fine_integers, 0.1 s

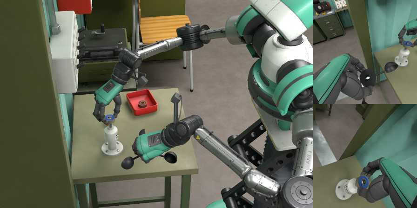R 586 -107 154, 0 0 -100, 88 48 0, 28, tips 15 26 124, 24 69 125, 6 69 125, -10 43 56, -22 42 51. L 481 140 209, -1 -42 -91, -100 1 1, 26, tips 15 -20 124, 15 -75 125, 6 -46 63, -10 -43 56, -22 -42 51. Base. Camera 588 1137 1176, -10 -78 -62, -99 14 0
58611,-10728,15375,16074,26961,-49,2808,1507,2599,12406,2408,6878,12514,570,6935,12482,-1044,4283,5580,-2178,4166,5055,48101,14025,20938,19692,-19840,4212,2552,1491,-1979,12419,1516,-7498,12541,607,-4565,6273,-1016,-4305,5616,-2193,-4187,5059,0,0,0

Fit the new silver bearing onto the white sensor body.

58621,-10720,14435,16087,26969,-92,1318,1829,5677,11299,2148,5189,12014,555,5378,11911,-1059,4247,5593,-2100,4081,5122,48166,14016,20901,19691,-19834,4205,1006,1595,-3489,12120,1621,-5908,12250,608,-4563,6282,-1025,-4311,5625,-2238,-4262,4979,6,-6,3
